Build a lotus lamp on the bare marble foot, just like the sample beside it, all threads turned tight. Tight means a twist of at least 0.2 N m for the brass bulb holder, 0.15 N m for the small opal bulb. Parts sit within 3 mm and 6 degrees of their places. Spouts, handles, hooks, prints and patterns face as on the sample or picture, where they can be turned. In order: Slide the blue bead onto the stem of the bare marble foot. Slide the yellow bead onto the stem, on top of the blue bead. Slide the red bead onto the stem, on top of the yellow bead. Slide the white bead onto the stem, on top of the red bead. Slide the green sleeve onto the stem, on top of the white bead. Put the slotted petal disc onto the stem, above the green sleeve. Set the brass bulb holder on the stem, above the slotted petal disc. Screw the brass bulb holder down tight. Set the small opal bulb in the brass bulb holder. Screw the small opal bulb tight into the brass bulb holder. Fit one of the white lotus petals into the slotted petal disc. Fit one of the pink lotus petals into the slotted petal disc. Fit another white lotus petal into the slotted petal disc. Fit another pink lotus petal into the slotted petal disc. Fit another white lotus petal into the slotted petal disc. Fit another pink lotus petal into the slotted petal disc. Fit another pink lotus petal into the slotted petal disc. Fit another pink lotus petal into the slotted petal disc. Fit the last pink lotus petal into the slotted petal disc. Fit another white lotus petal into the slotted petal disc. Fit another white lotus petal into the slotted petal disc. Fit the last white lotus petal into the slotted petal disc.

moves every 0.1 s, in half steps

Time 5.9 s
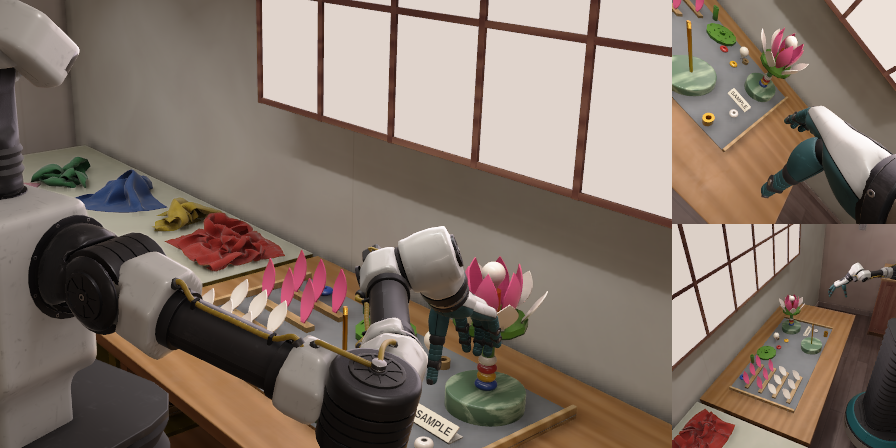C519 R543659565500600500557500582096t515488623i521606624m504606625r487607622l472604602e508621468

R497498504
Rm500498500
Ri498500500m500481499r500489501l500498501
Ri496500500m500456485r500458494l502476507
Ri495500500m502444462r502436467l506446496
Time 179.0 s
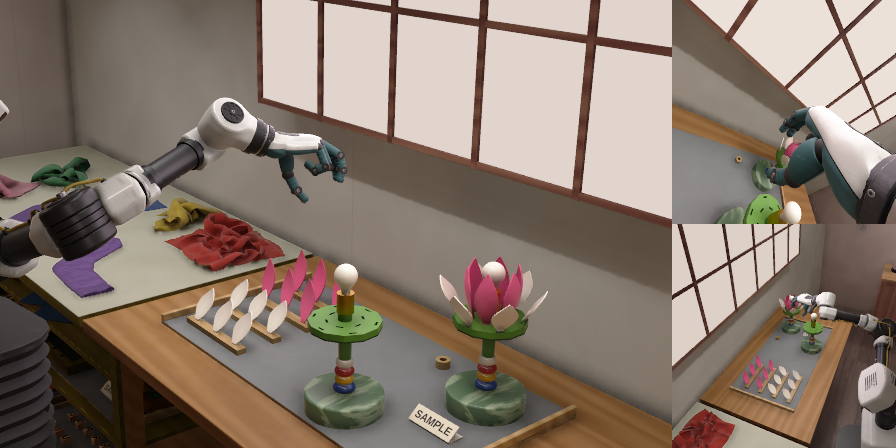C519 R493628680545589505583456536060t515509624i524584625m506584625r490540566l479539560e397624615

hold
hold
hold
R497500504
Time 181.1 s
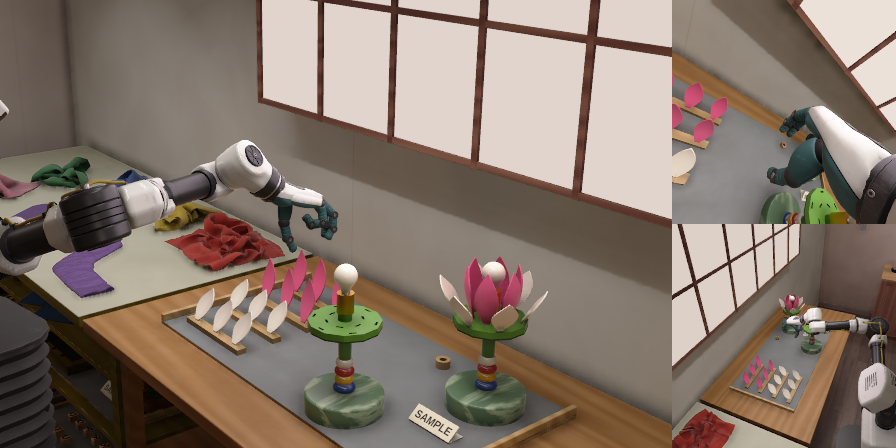C519 R486662696517598503586484548060t515509624i524584625m506584625r490540566l479539560e402624621

R453572525489492545500
R453570525491492545500
R451572527491494543500
R453572525489494541500
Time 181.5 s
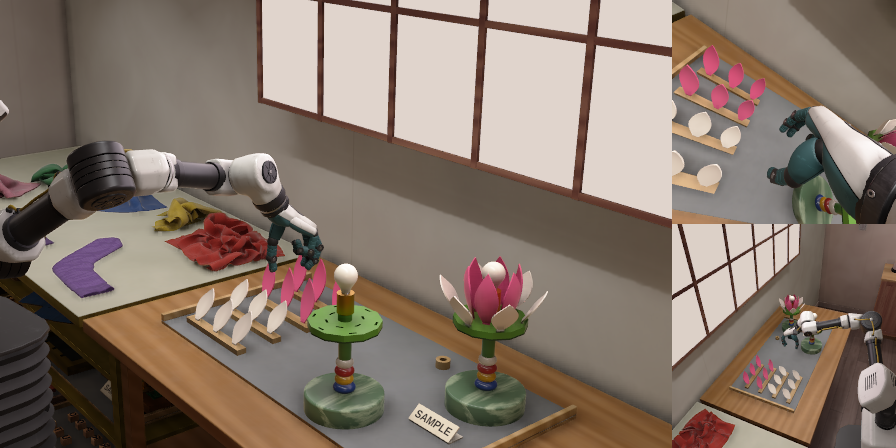C519 R477677701487599496584513552060t515509624i524584625m506584625r490540566l479539560e402610635

R451574527489496541500
R449576526489496541500
R449578526491496541500
R450576522491496541500
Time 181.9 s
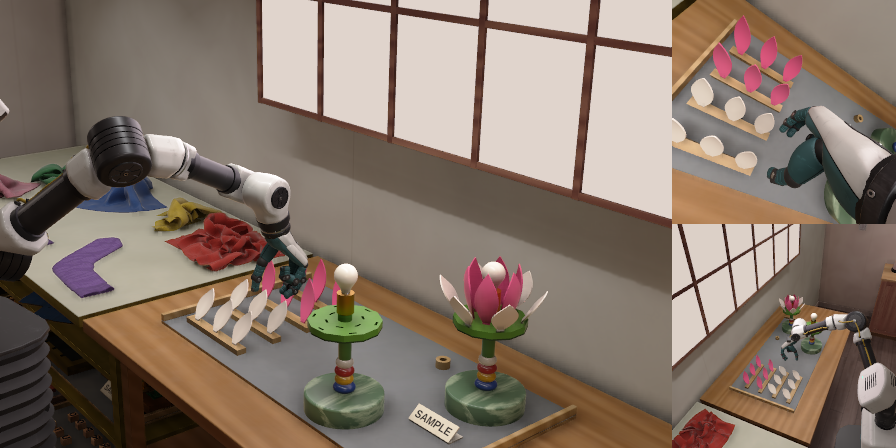C519 R467692706461591488575539553060t515509624i524584625m506584625r490540566l479539560e406605654

R459560518495496534500
R468542511496496526500
R481520505498498514500
R490506500
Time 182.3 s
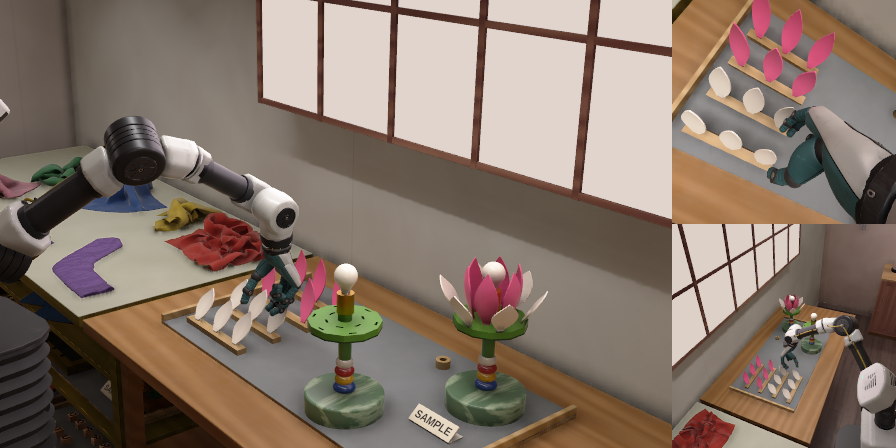C519 R461700708448584485567551553060t515509624i524584625m506584625r490540566l479539560e409608666

hold
hold
hold
R492508499t500505500i500495500m500495500
R485518496
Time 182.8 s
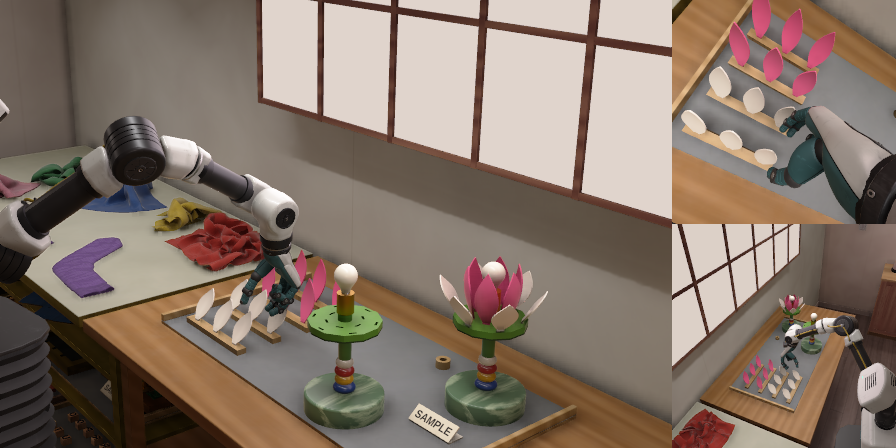C519 R461701708448584485567551553058t515510624i524583625m506583625r490540566l479539560e410608666

R475530492t500505500i500495500
R471536491t500504500i500495500m500495500
R471534491t500504500i500495500
R477526494t500504500i500495500m500495500
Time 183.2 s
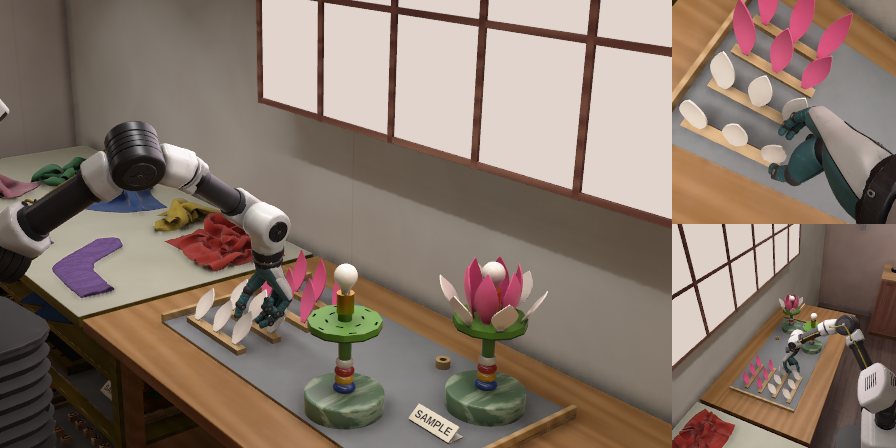C519 R457708706448584485567551553046t515516624i524576625m506577625r490540566l479539560e410610662

R486512496t500504500i500496500m500496500
R492504499t500504500i500496500m500496500
Rt500504500i500496500m500496500
Rt500504500i500496500m500496500
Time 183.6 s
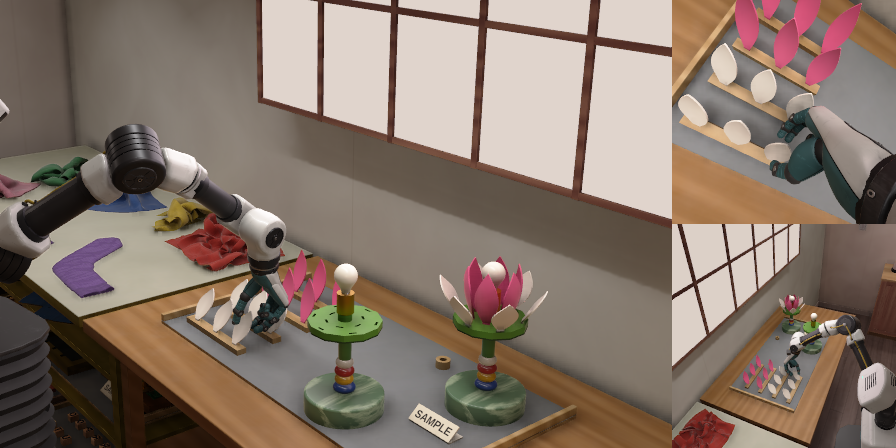C519 R455710706448584485567551553036t515520624i524571625m506572625r490540566l479539560e411610661

Rt500504500i500496500m500496500
Rt500504500i500496500m500496500
Rt500504500i500496500m500496500
Rt500504500i500496500m500496500
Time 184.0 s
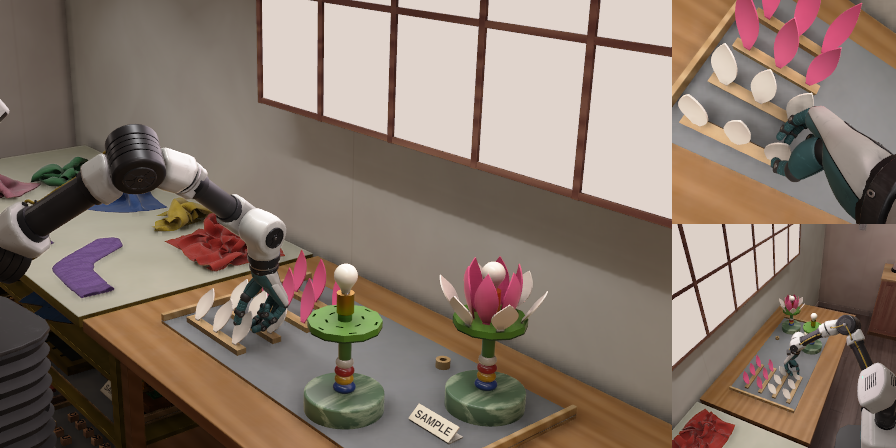C519 R455710706448584485567551553027t515525624i524566625m506567625r490540566l479539560e411610661

Rt500504500i500496500m500496500
Rt500504500i500496500m500496500
Rt500504500i500496500m500496500
Rt500504500i500496500m500496500
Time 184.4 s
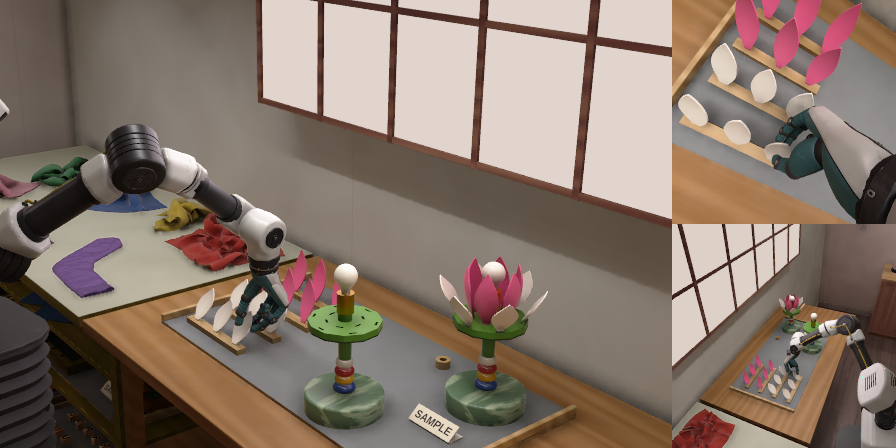C519 R455710706448584485567551553017t515529624i524561625m506562625r490540566l479539560e411610661

Rt500504500i500496500m500496500
Rt500505500i500495500m500496500
Rt499505500i500495500m500496500
Rt499505500i500495500m500496500
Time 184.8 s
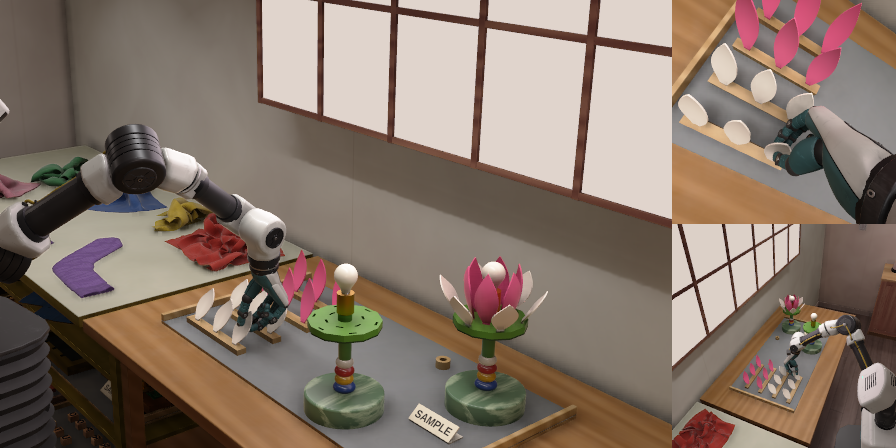C519 R455710706448584485567551553007t515535624i524556625m506557625r490540566l479539560e411610661

Rt500505500i500495500m500495500
Rt500505500i500496500m500495500
Rt500505500m500496500
Rt500503499i499498499m500500499l500500499
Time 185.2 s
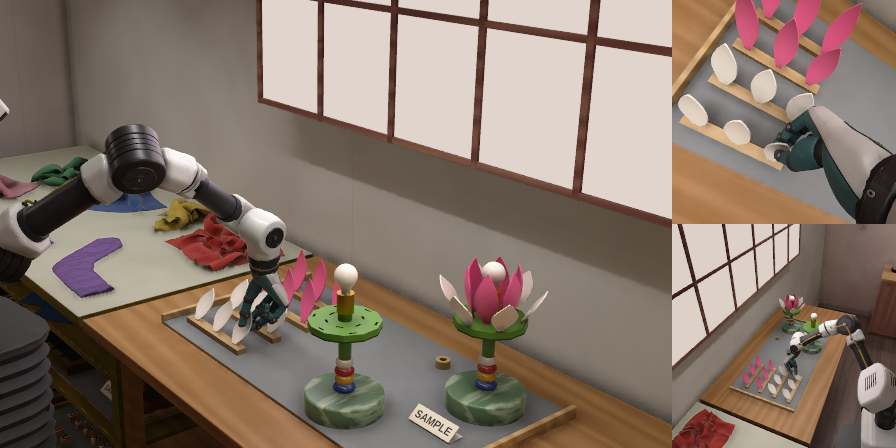C519 R455710706448584485567551553000t515538625i524552626m506552626r490540566l479539560e411610661

Rt501504498i499498499m500500499r500501498l500500498
Rr500500497l500500497
Rt501506498i499495499m500497499
Rt500506499r500500497l500501498
